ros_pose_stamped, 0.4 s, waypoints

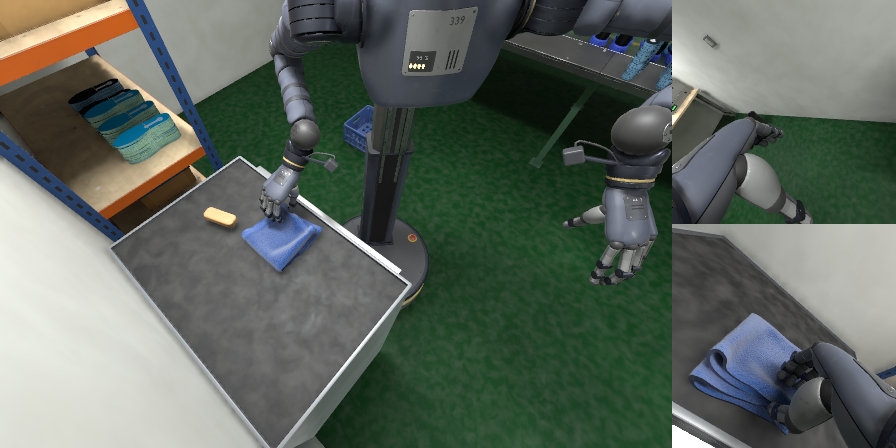R 226 -351 35, 10 -9 -99, 73 -67 13, 31, tips 15 24 125, 22 71 126, 4 69 126, -13 71 122, -29 74 110. L 470 249 202, 0 0 -100, -100 0 0, 96, tips 15 12 123, 21 -106 124, 4 -106 125, -13 -107 122, -28 -104 102. Camera 714 -218 727, -54 1 -84, 5 100 -3
right_pose: {position: {x: 0.2258, y: -0.3507, z: 0.0347}, orientation: {x: 0.913, y: 0.402, z: 0.028, w: 0.061}}
right_gripper: {position: 0.0312}
right_thumb: {thumb_x: 0.0152, thumb_y: 0.0238, thumb_z: 0.1246}
right_index: {index_x: 0.0218, index_y: 0.0709, index_z: 0.1259}
right_middle: {middle_x: 0.0040, middle_y: 0.0691, middle_z: 0.1257}
right_ring: {ring_x: -0.0131, ring_y: 0.0706, ring_z: 0.1222}
right_little: {little_x: -0.0289, little_y: 0.0736, little_z: 0.1101}
left_pose: {position: {x: 0.4700, y: 0.2491, z: 0.2017}, orientation: {x: 0.707, y: -0.707, z: 0.000, w: 0.000}}
left_gripper: {position: 0.0960}
left_thumb: {thumb_x: 0.0151, thumb_y: 0.0120, thumb_z: 0.1231}
left_index: {index_x: 0.0211, index_y: -0.1057, index_z: 0.1242}
left_middle: {middle_x: 0.0040, middle_y: -0.1062, middle_z: 0.1253}
left_ring: {ring_x: -0.0125, ring_y: -0.1069, ring_z: 0.1215}
left_little: {little_x: -0.0281, little_y: -0.1044, little_z: 0.1022}

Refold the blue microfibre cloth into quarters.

right_pose: {position: {x: 0.2023, y: -0.3264, z: 0.0379}, orientation: {x: 0.909, y: 0.401, z: 0.044, w: 0.102}}
right_gripper: {position: 0.0413}
right_thumb: {thumb_x: 0.0149, thumb_y: 0.0188, thumb_z: 0.1243}
right_index: {index_x: 0.0212, index_y: 0.0750, index_z: 0.1253}
right_middle: {middle_x: 0.0041, middle_y: 0.0744, middle_z: 0.1252}
right_ring: {ring_x: -0.0122, ring_y: 0.0752, ring_z: 0.1212}
right_little: {little_x: -0.0280, little_y: 0.0767, little_z: 0.1095}
